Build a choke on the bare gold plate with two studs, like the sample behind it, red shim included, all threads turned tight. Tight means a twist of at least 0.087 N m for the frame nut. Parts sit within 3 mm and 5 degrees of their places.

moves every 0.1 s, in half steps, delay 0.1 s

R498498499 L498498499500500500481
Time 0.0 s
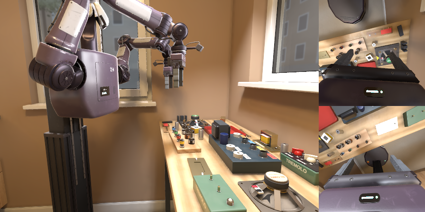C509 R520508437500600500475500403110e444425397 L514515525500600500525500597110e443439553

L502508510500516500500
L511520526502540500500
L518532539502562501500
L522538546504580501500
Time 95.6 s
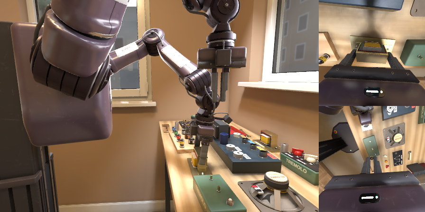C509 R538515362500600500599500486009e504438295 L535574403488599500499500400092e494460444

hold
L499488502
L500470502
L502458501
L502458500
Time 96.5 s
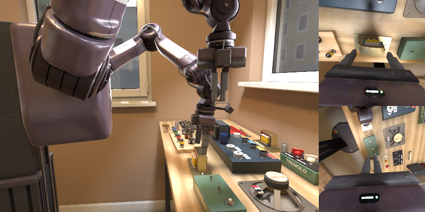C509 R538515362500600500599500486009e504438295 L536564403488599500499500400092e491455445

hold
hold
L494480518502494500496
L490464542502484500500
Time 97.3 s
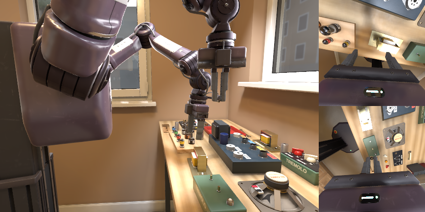C509 R538515363500600500599500486009e504438295 L532556425491600500527503404084e481450462

L475490618504448499500e458532600
L473494619504446499496e452538595
L473496619505442497500e446532580
L473498619505440497496
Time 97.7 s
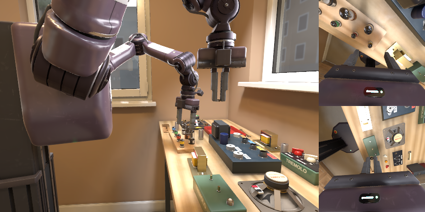C509 R538515363500600500599500486009e504439295 L526554451493600500564504423076e469457483

L473496619505440497500
L473498619506440499496
L475498618505438497500
L477498618503438497496e450516531
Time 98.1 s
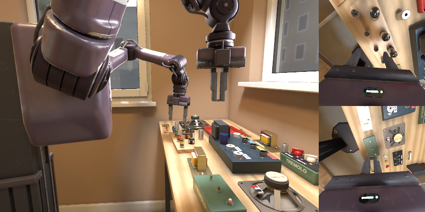C509 R538515363500600500599500486009e504439295 L520554477495600500592505461068e455462495

L477500618503440497500
L476500616503442497496
L474506616503442497500
L474512616503444497496
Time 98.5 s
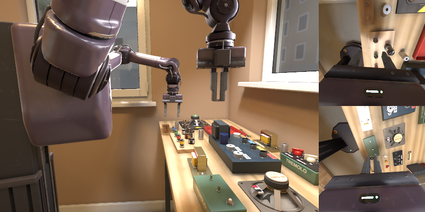C509 R538515363500600500599500486009e504439295 L515555503498600499600503506060e445467501

L474522614503448497500e490520511
L477532609501452498496e499530511
L481550596501456498500e507548513
L483570579501462498496e513554511
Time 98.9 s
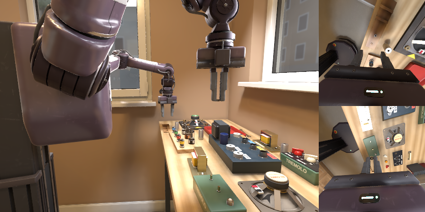C509 R538515363500600500599500486009e504438295 L510563528499600499591501542052e443474504

L490570548501472498500e514546507
L496558516502484500496e514542505
L500538500502494500500e509526502
L499520496502498500496
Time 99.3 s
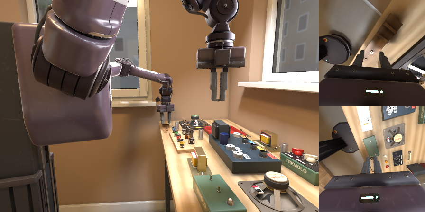C509 R538515363500600500599500486009e504439295 L508576535500600500583501555044e444483505

hold
L499498496500500500496
hold
L498498499500502498495
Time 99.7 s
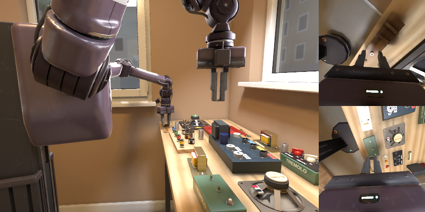C509 R538515363500600500599500486009e504439295 L509577534500600500583500555036e445483505

hold
hold
hold
hold
L501496496
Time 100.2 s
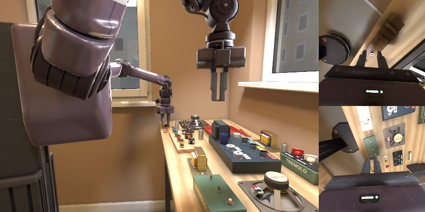C509 R538515363500600500599500486009e504439295 L508577535500600500584500555031e444483505

L500496494
hold
L499498496
hold
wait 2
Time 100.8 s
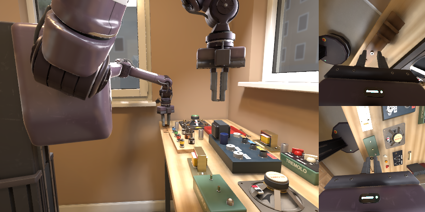C509 R538515363500600500599500486009e504439295 L509577534500600500584500555031e444483505

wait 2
L500508498502498501496
L500516498
L500514498e512516499
L500508498500500500496e508516500
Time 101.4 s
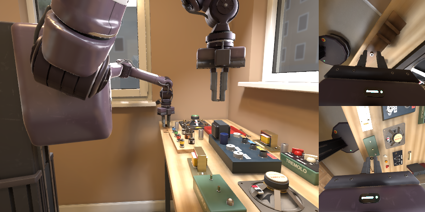C509 R538515363500600500599500486009e504439295 L509580534500600501583500555027e445485505

L498504499
L498500499500500500497
hold
hold
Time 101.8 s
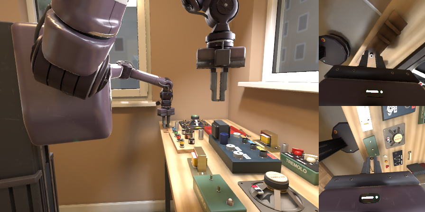C509 R538515363500600500599500486009e504438295 L509581534499600500583500555021e446486505

L499496496500500500497
hold
L500498498500500500497
L498498499
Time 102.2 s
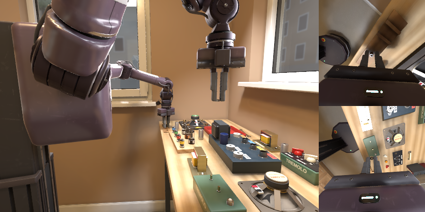C509 R538515363500600500599500486009e504438295 L509581534499600500583500555015e446486505

L497498497500500500497
hold
L500498498502500500497
hold
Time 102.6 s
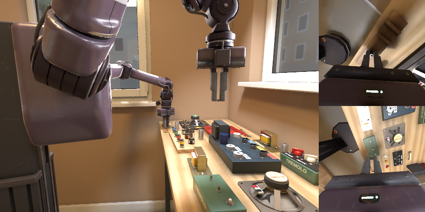C509 R538515363500600500599500486009e504438295 L509581534499600500583500555010e446486505

L498498499500500500497
hold
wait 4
L497498497
hold
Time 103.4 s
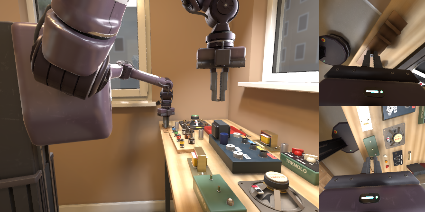C509 R538515363500600500599500486009e504438295 L509581534499600500583500555009e446486505

hold
hold
R497522511500494500500 L499470496
R497548528500486500500 L500440492500502500500
R494574543500476500500 L506414474
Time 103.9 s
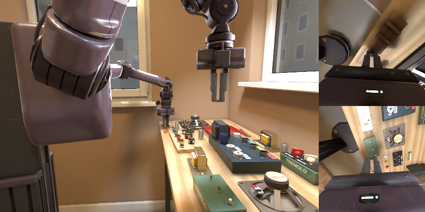C509 R538518365500600499599500489009e507440297 L509576534499600500583500555009e444484505

R493592553502468500500e549520554 L508402452500504500500
R495602559502462500500e550522566 L515410424500504500500
R495604561502460500500e550528576 L518428402500504500500e502462491
R495606559502460500500e550534580 L522450387500506500500e514460488
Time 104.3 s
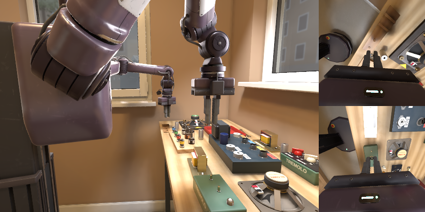C509 R537539377500600499599500514009e517444311 L512558521500600500585500553009e441477504

R495602553502462500500 L525468380500506500500e523460484
R495586538502472500500 L524484376498506500500e534464481
R497566521501484498500 L523492374498506500500e542470479
R498540507 L525500374500506500500e551470474
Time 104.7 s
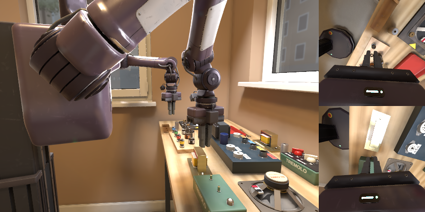C509 R536559388500600499593501537009e525452324 L518552496500600501587500549009e446469501

R498520500502498500500 L525504374500506500500e558476470
L523506374498504500500e562484468
L524508376498504500500e567492464
L524508378498506500500e570494459
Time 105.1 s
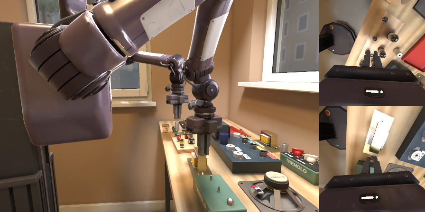C509 R536564388500600500592500539009e525453325 L524553469500600501589500546009e459465494

L526508378498506499500e574496450
L524510378500506498500e574500444
L524512376500506500500e575504437
L524514378e575508429
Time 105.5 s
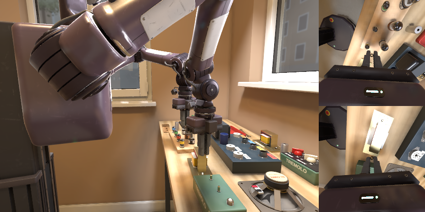C509 R536564388500600500592500539009e525453325 L530556442500600501591500542009e475464482

L524518384500504500500e568512429
L516524411e553516441
L510528442498502499500e535518460
L503524472
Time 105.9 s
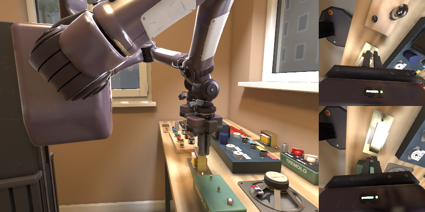C509 R536564388500600500592500539009e525453325 L535560420499600501592500539009e487467469

L500516494
L499508502
hold
hold
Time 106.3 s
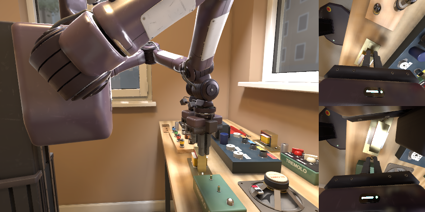C509 R536564388500600500592500539009e525453325 L535564418500600500592500539009e488468469

hold
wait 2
L499500502
hold
hold
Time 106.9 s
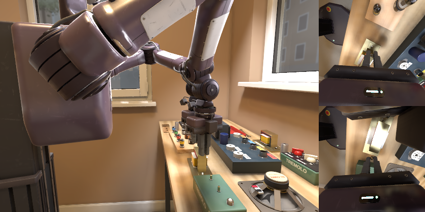C509 R536564388500600500592500539009e525453325 L535564418500600500592500539009e488468469

hold
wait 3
R497526497500500500495e514524507 L496524499500500500495
R499552496500500500495e528550505 L496550501
R499562496500500500495e527552510 L498560500
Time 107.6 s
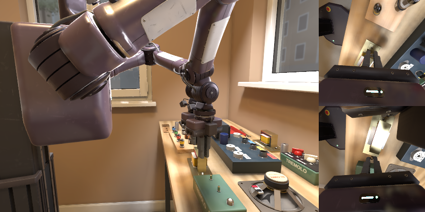C509 R536569388500600500592500539009e528458326 L535569418500600500592500539009e489471469

R500556498e523550509 L498556500
R498538500e519544503 L498538499
R496520501e513532501 L496520499
R498508499 L496506499
